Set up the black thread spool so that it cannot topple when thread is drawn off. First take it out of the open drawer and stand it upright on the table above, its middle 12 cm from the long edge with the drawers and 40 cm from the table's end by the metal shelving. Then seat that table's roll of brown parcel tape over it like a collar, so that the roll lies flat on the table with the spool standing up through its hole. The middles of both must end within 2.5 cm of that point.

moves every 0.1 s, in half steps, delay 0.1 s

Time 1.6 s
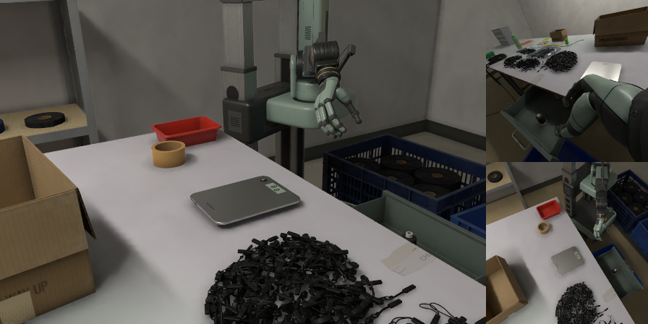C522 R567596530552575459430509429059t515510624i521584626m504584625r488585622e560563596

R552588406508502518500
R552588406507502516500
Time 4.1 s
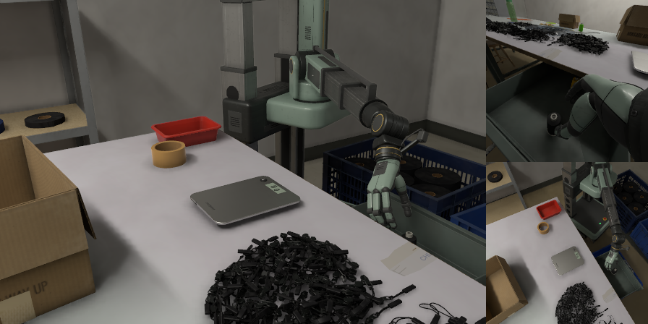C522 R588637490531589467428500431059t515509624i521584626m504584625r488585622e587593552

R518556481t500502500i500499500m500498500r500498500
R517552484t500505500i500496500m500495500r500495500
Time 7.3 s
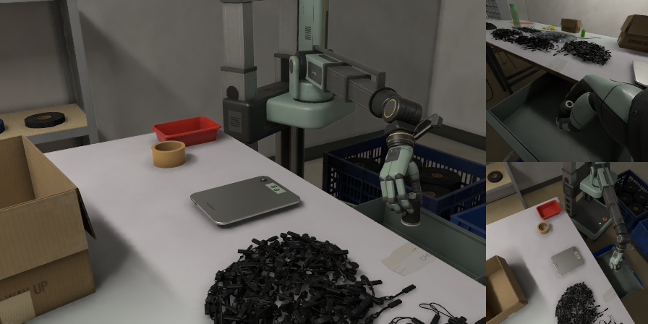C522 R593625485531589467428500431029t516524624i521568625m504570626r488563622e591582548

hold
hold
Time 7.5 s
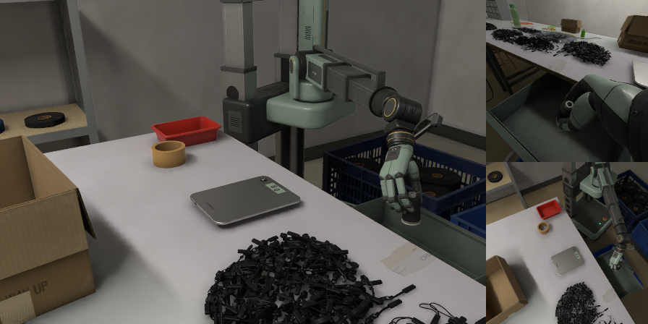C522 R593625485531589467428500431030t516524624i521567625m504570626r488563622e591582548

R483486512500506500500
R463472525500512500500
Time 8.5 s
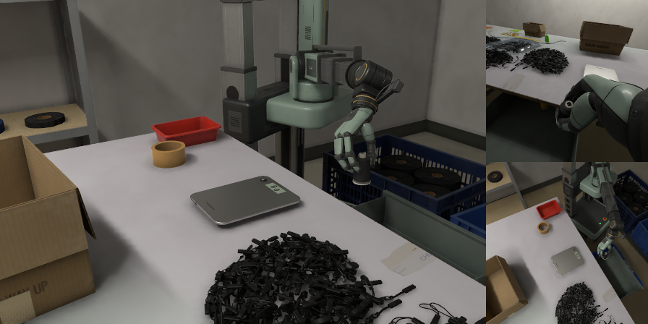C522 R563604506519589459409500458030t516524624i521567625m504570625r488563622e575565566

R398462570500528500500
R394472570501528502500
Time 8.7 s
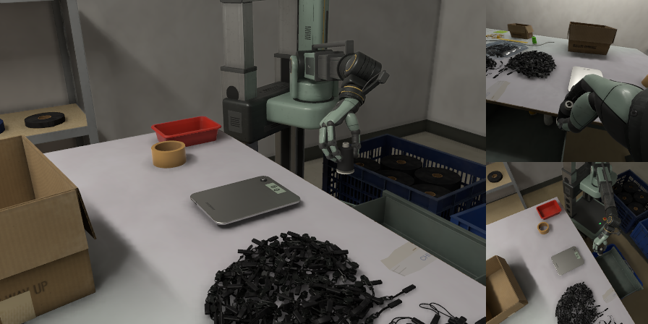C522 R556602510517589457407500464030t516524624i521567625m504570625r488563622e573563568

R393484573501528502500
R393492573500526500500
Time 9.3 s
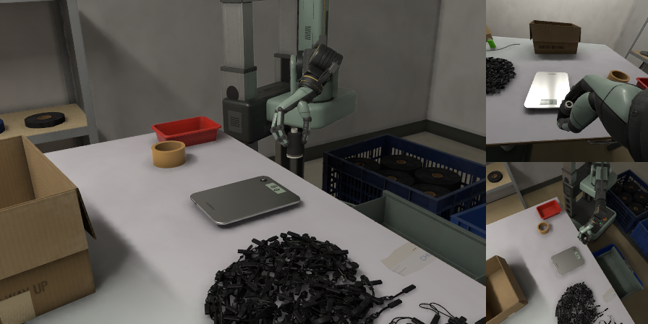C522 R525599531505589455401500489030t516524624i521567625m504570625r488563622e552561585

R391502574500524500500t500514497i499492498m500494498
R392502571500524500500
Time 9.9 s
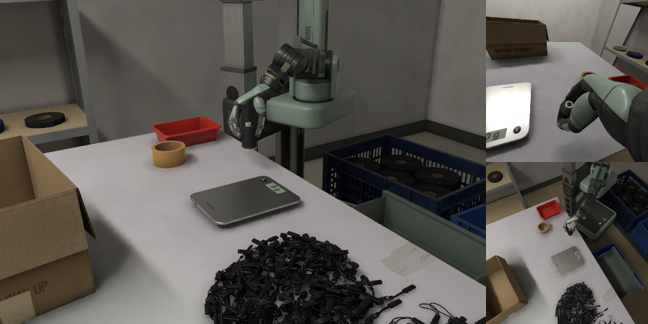C522 R496601551496589455400500510030t515524624i521567625m504570625r488563622e534562598

R435548545501516502500
R457558531501512502500
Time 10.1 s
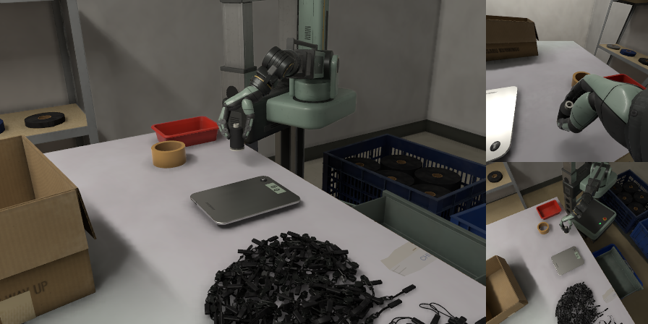C522 R490605555494589455401501515030t515524624i521567625m504570625r488563622e529566600

R477558517
R488550508
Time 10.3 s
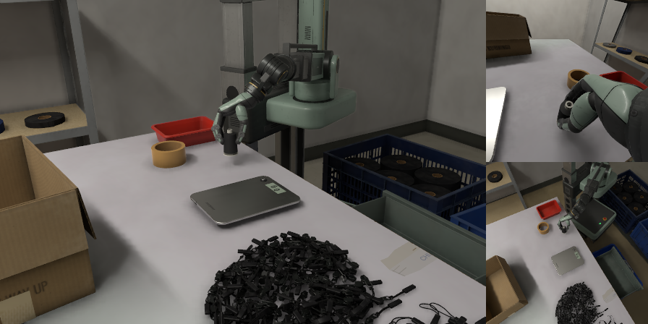C522 R487609557492589455401500517030t515524624i521567625m504570625r488563622e528568601

R496538502
R500528500t500510498i500495499m500495499
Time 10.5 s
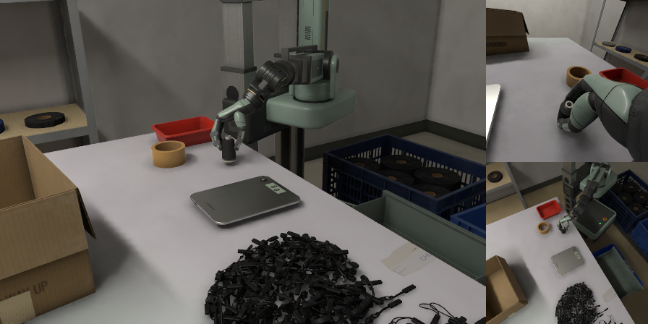C522 R486614558492589455402500518030t515524624i521567625m504570625r488563622e527573602

hold
R503506501
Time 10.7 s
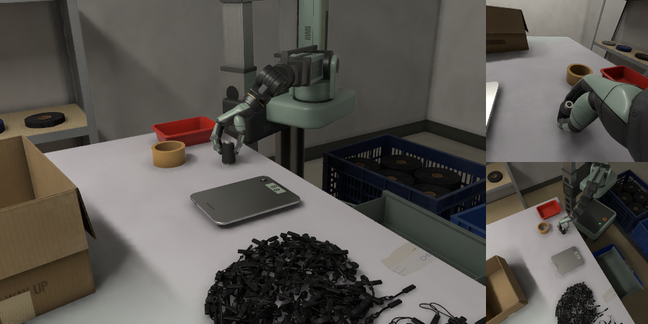C522 R486616558492589455402500518030t515524624i521568625m504570626r488563622e528575602

Rt500511498i500494499
Rt500512497i500493498m500494498
Rt500514497i499492498
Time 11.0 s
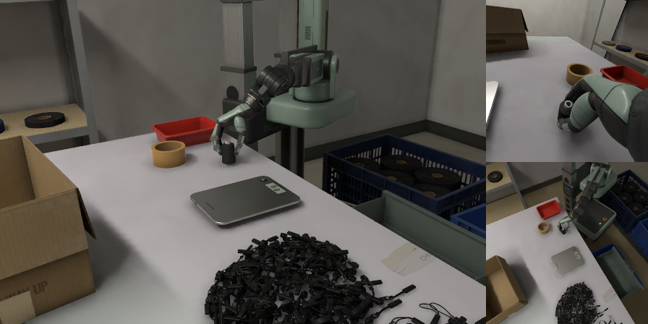C522 R486616558491589455402500518030t515524624i521567625m504570625r488563622e528575602

hold
Rt500506500i500503500m500498499r500501500
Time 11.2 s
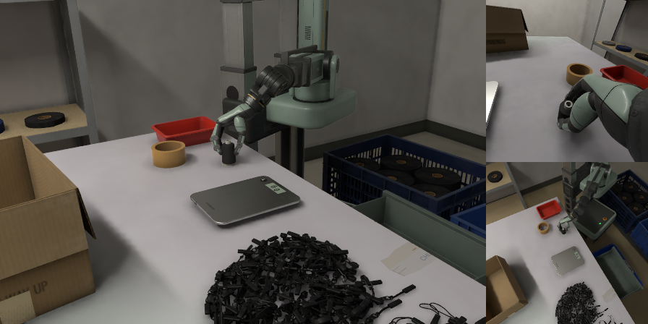C522 R486616558491589455402500518029t515524624i521567625m504570625r488563622e528575602

Rt500484502i500527499m500512500r499510501
Rt501458495i501550489m500536496r499532500
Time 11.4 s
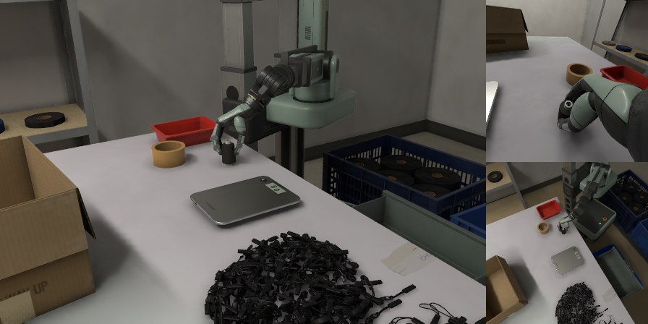C522 R486616558492589455402500518037t516521625i521575626m504573625r487566622e528575602

Rt498447485i500549485m500552487r500550492
Rt499460483i500535483m500545483r501552483
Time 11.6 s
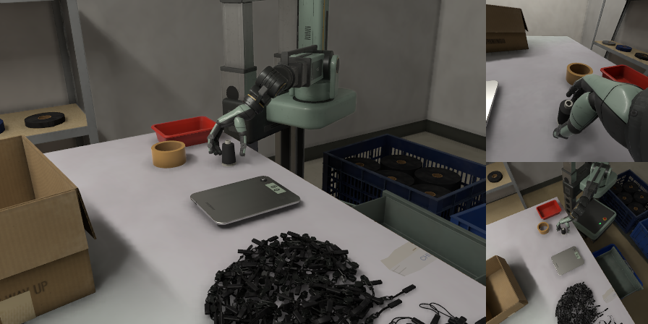C522 R486616558492589455402500518096t516486621i521613617m504605621r487595622e528575602

Rt499479486r501533485
Rt500491493
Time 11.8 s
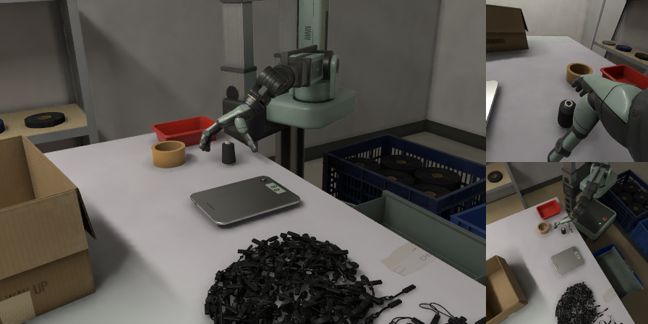C522 R486616558492589455402500518096t515467610i521628608m504628610r488624609e528575602

Rt501496496r500507495
R500496500t500503503i500498502m500499502r500499501
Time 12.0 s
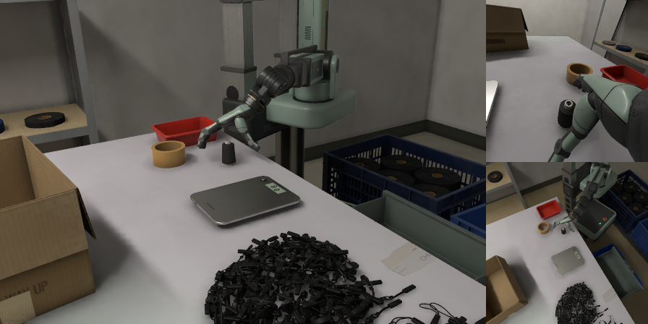C522 R486616558492589455402500518096t515464607i521630607m504630608r488629606e528575602

R490480502500498500500t500508506i500494505m500495505r500494505
R478460505t500511508i500491507m500491507r500490508
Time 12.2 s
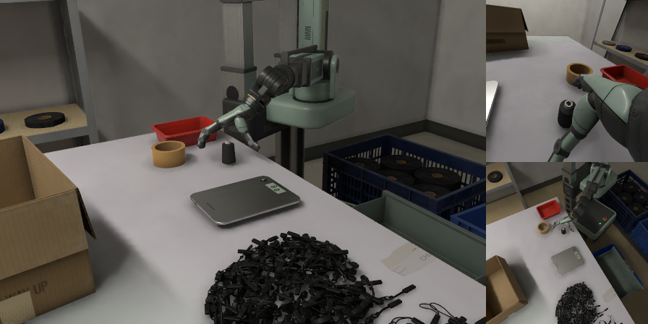C522 R486616558492589455402500518096t515468610i521627609m504628611r488626608e527575602

R462436513502494499500t500509506i500490508m500490508r500496504
R448424517502492499500t500505504i500496504m500495504r500496504
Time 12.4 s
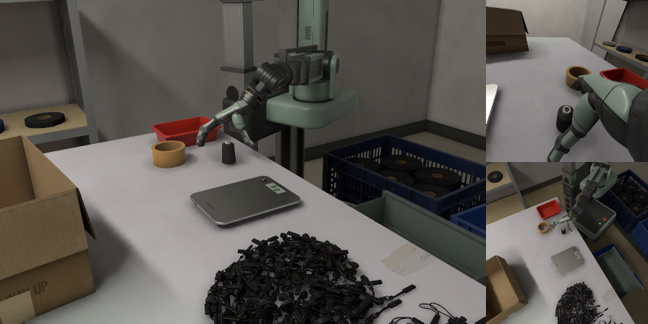C522 R483611559493589455401500516096t515474615i521621614m504621616r488621613e525571603

R425432523502488499500t500498499i500496503m500496503r500497502
R408450529501488502500t500497498
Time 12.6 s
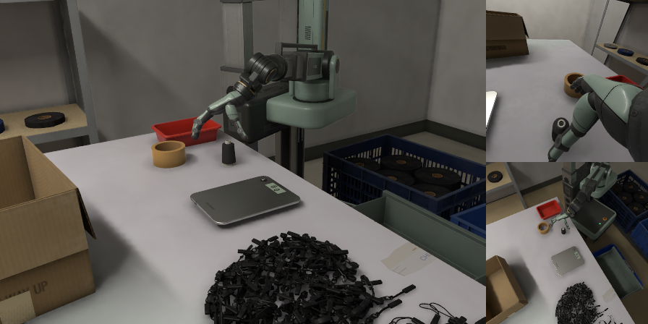C522 R477604561495590456401500513096t515476616i521619616m504619618r488620614e519565605

R394474533501486502500t500499499
R390492534501486502500t500502501
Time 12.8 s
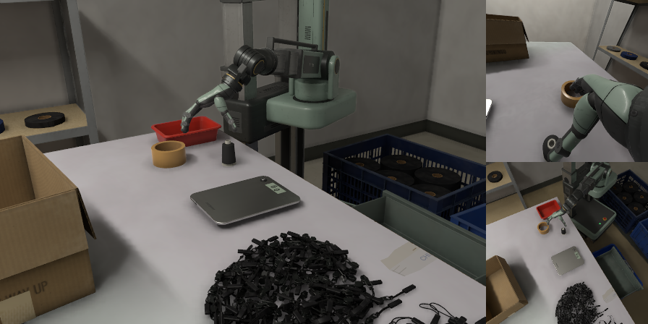C522 R471602563496590456401500510096t515474615i521617617m504618618r488618615e515563606

R394502533503486501500t500503501i500497501m500498500
R404506530503488501500t500501500i500499500m501500500
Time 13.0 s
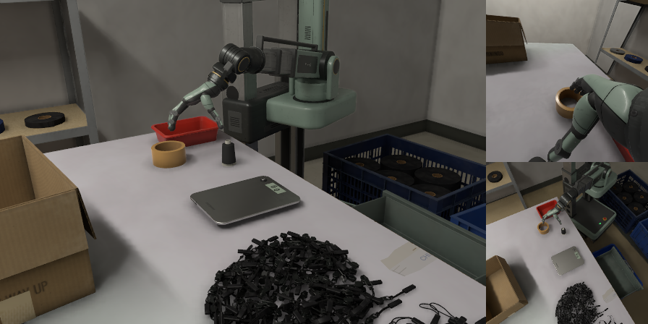C522 R459602567498590456400500504096t515476616i521616618m504617619r488618615e502563611

R418506526503490501500t500501501i500501500
R431504522500492500500t501500501m500501500
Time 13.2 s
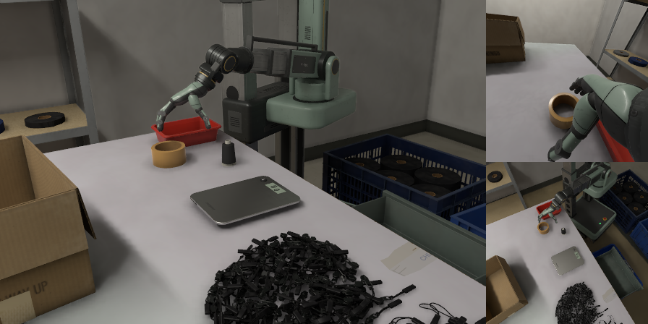C522 R451602570500590457400500501096t515476616i521616618m504617619r488618615e495563613

R445502518500494500500t500500501
R456502515500494500500
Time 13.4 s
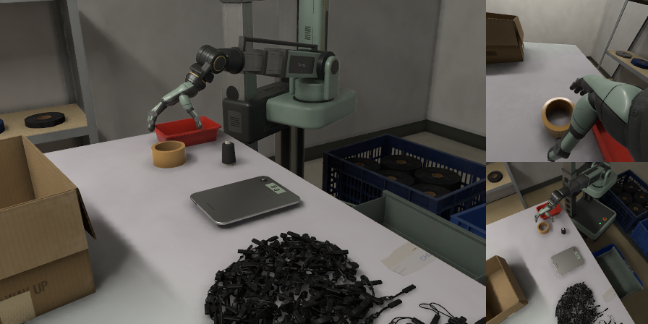C522 R445603571501590457400500499096t516477617i521617617m504617619r488618615e489563615

R474502510
hold
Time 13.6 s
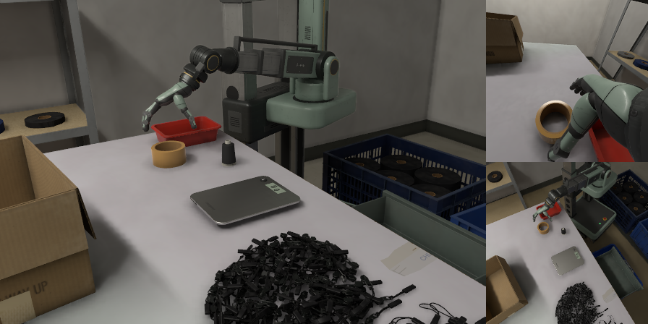C522 R443603572502590457400501497096t515477617i521617618m504617619r488618615e488563616

hold
hold
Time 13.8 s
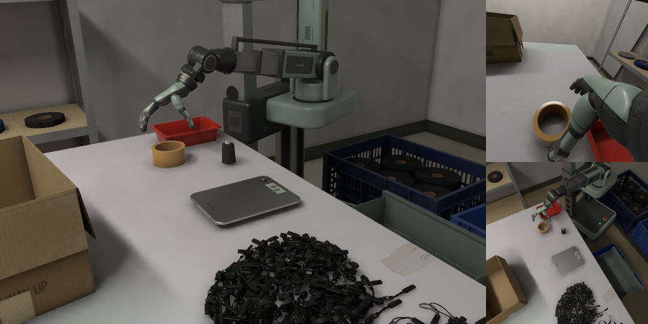C522 R442603573502590457400500497096t515477617i521617618m504617619r488618615e486563616

hold
hold
R504498498
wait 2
R504498498
hold
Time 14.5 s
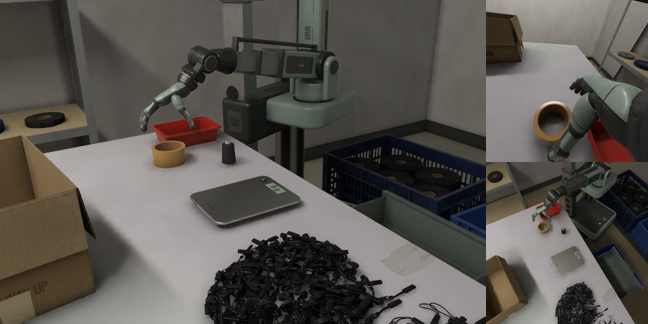C522 R442603573502590457400500497096t515477617i521617618m504617619r488618615e486563616

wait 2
R502514490
R502532481
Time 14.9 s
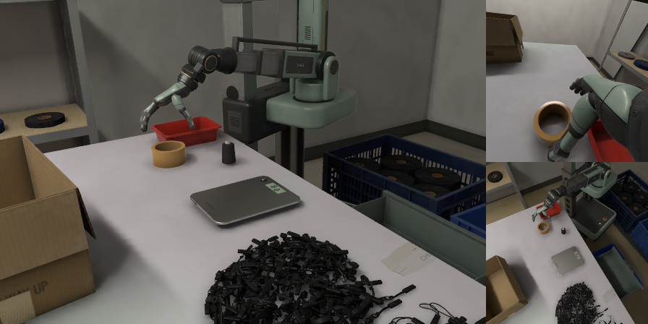C522 R442603573502590457400500497096t515477617i521617618m504617619r488618615e486564616

R504548474
R504554474t500502500i500497502m500499501r500499501
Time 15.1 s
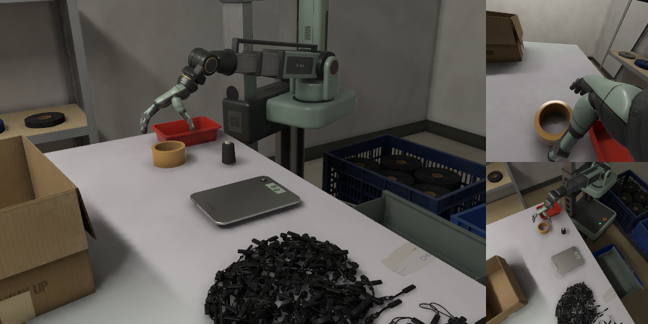C522 R442607571502590457400500497096t515477617i521617618m504617619r488618615e486567614

R503550477t500504501i500497501m500499500r500496503
R502542481t500511504i500493503m500497501
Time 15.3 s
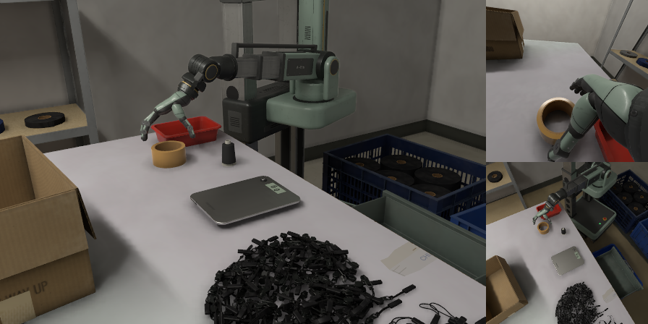C522 R442612568502590457400500497096t515478617i521616619m504617619r488618615e486571612

R503530483t500501501i500499501m500498502r500498501
R503522488t500504502i500497502m500498501
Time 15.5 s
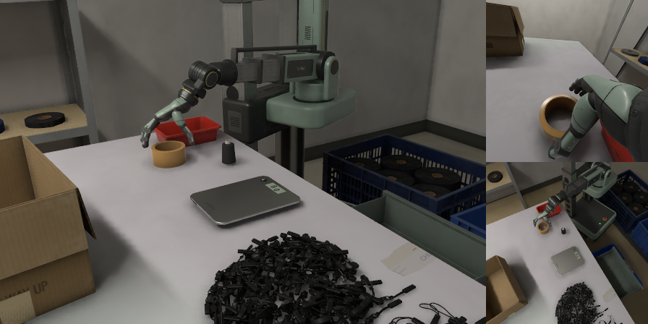C522 R442615567502590457400500497096t515481619i521613619m504616619r488615617e486573611

R503514492t500513504i500491503m500495501
Rt500497499i500501499m500499500
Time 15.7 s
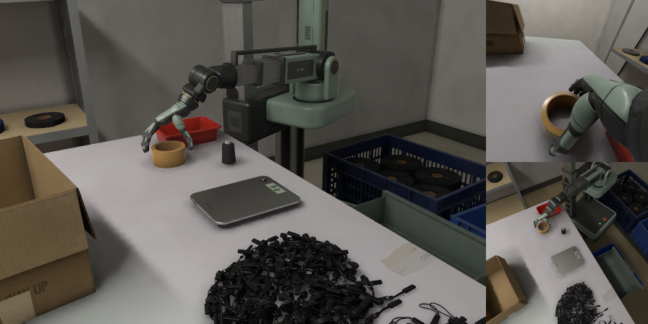C522 R442617566502590457400500497096t515483620i521613620m504615620r488615617e486575610

hold
Rt500493498i500504499m500502500r500499501
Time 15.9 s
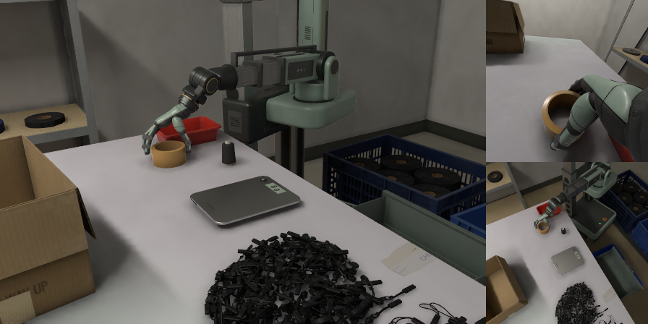C522 R442618566502590457400500497096t515489622i521607622m504612621r488615617e486575610

Rt500503502i500496503m500497503r500495503
Rt500508504i500492505m500493505r500492505
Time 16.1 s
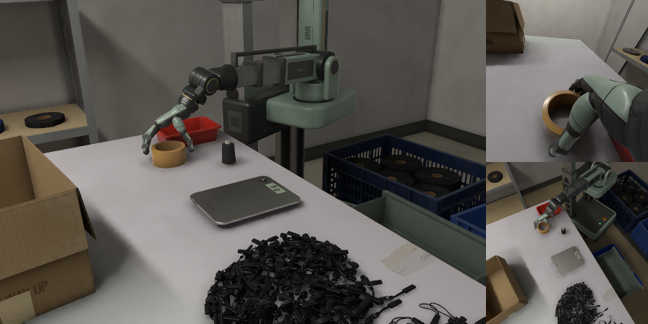C522 R442618566502590457400500497096t515482620i521612620m504614621r488614617e486575610

Rt500510504i500490504m500490504r500490504
Rt500510503i500489503m500489502r500489502
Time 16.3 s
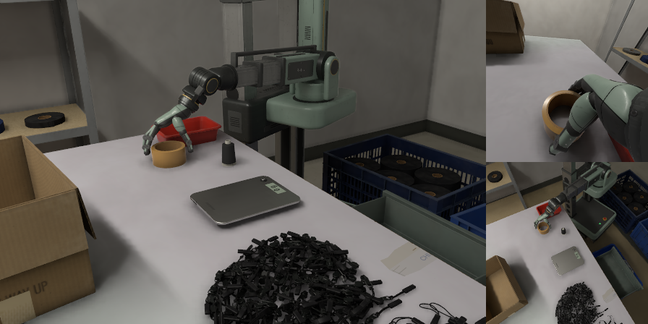C522 R442618566502590457400500497096t515487622i521607624m504609624r488609621e486575610

Rt500499500i500501500m500489501r500489500
Ri500503499m500501500r500498500
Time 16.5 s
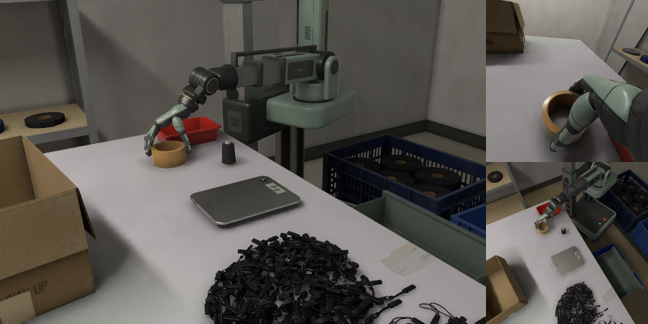C522 R442618566502590457400500497096t515489623i521604624m504602625r488601622e486575610

Rt500510502i499496501m500501500
Rt501525504i499486503m500498500
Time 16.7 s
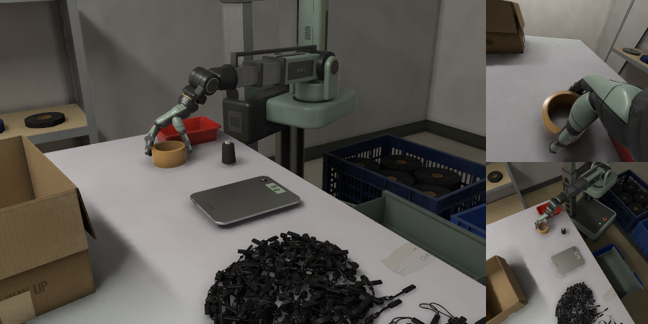C522 R442618566502590457400500497096t515484622i521608623m504602626r488599622e486575610

Rt501533505i499484504m500491501
Rt501529504i499484504
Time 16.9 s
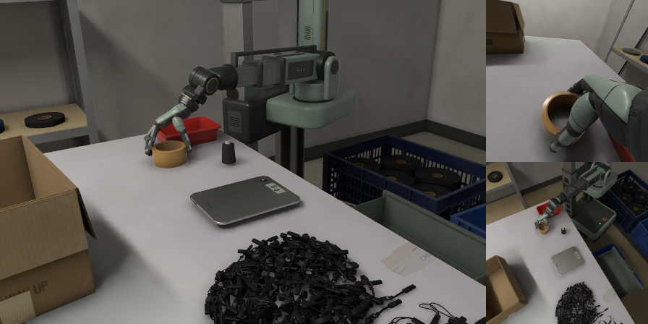C522 R442618566501590457400500497096t515490623i521606624m504600626r488601622e486575610

Ri499483503m500494500
Rm500495500
Ri499484503
hold
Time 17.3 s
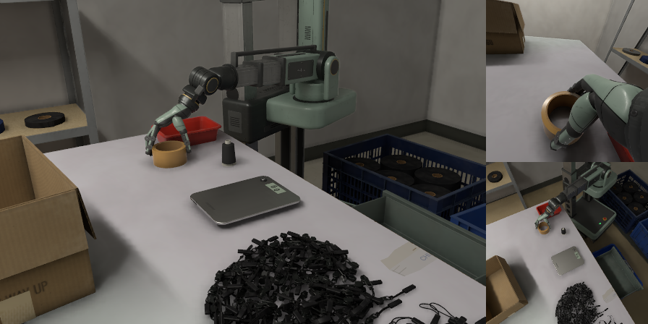C522 R443618566501590457400500497096t515489623i522606624m504599626r488601622e486575610

hold
R505480498
R512460497500502500500
R523434496500504500500
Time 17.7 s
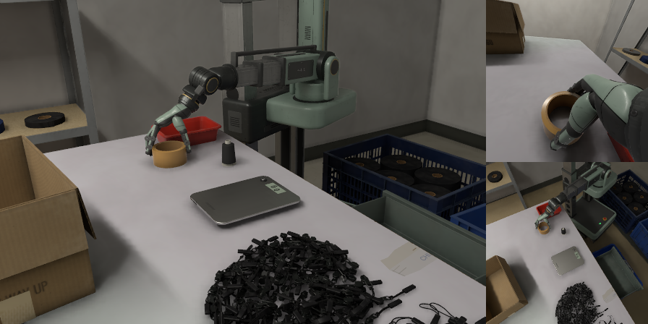C522 R443616566502590457400500497096t515489623i522606624m504599626r488601622e487573610

R533422496500506500500
R548418494501510502500
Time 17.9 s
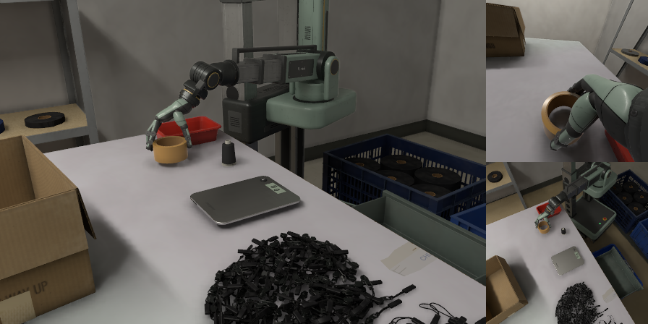C522 R445611565501590457400500498096t515489623i522606624m504599626r488601622e489568609

R559424491501514502500
R565436488500518500500
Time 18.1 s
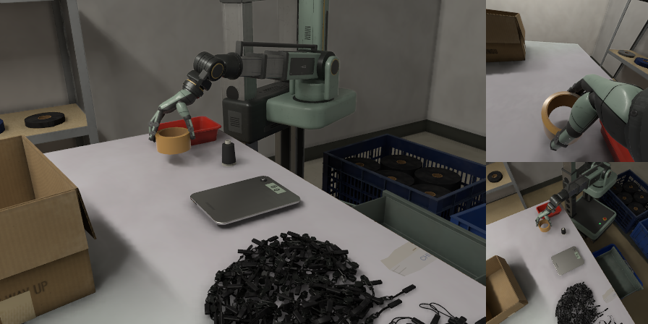C522 R449603565499590457400500501096t515489623i522606624m504599626r488601622e494562608

R563448489500518500500
R557458490500516500500
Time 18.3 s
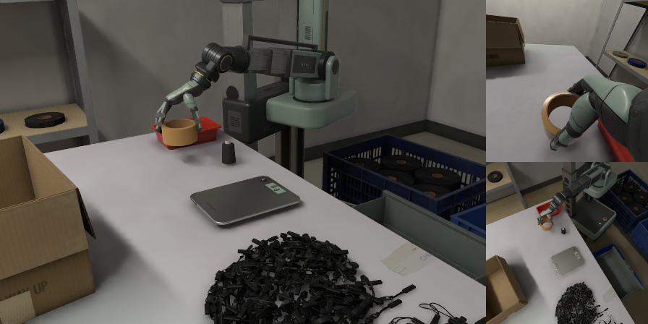C522 R454598564497590457400500507096t515489623i522606624m504599626r488601622e500558606

R548468494500514500500
R532480494t503529503i498484503
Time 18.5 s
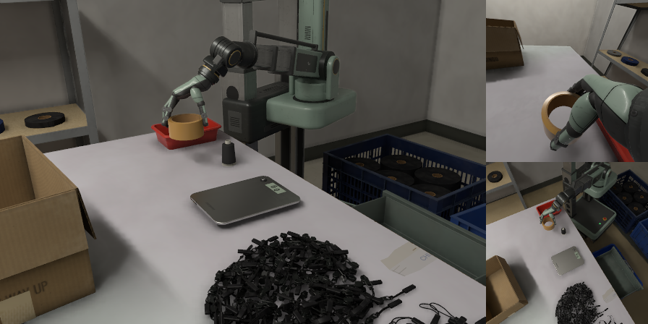C522 R458595563495590457401500511096t515489623i522606624m504599626r488601622e502557605

R516490497
hold
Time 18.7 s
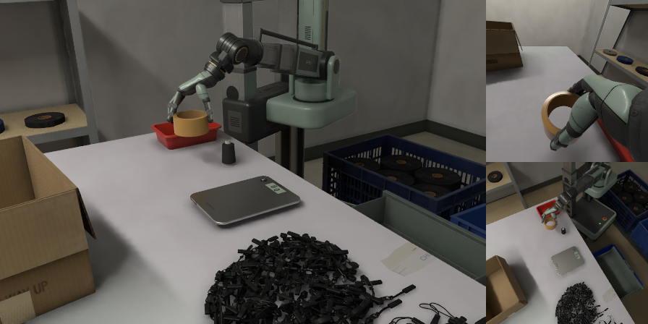C522 R461593562493590457401500515096t515490623i521606624m504599626r488601622e506555603

hold
Rt500527503i499484503m501495500
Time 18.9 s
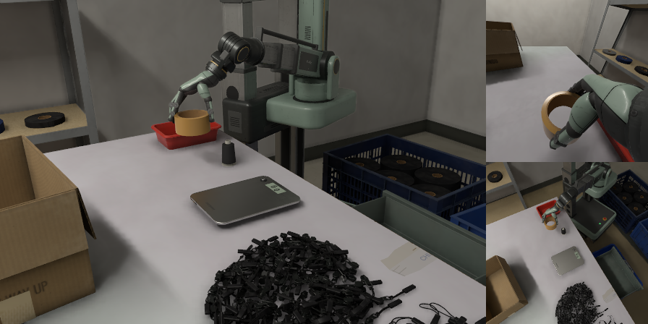C522 R461593562494590457401500515096t516490623i521606624m504599626r488601622e506555604

R506498499
R523498496500504500500
R545498493500506500500
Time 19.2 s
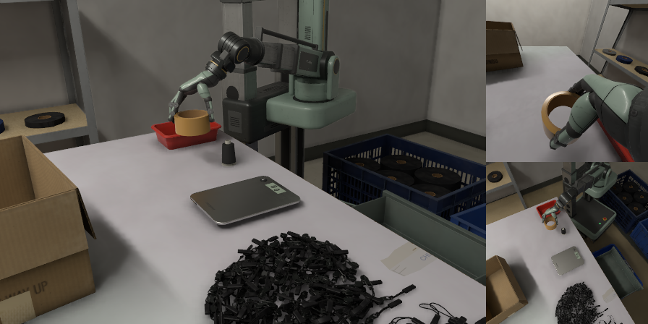C522 R461593562494590457401500515096t516490623i521606624m504599626r488601622e506555604

R572498489500512500500
R591498487500514500500
